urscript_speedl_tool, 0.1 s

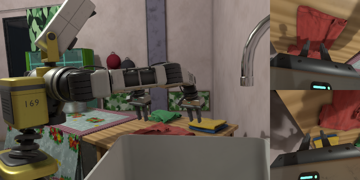R 290 295 1074, 21 96 20, -71 0 71, 34. L 26 276 1077, 13 98 13, -71 0 71, 34. Base. Camera 400, -1 12 99, 100 5 0

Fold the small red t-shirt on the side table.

speedl(in_tool([-0.022, 0.014, 0.028, 0.00, 0.00, 0.00]), a=5) # right
rq_move(175) # right
speedl(in_tool([0.076, -0.098, -0.004, 0.02, 0.23, 0.00]), a=5) # left
rq_move(176) # left
set_base([0.000, 0.000, 0.00])
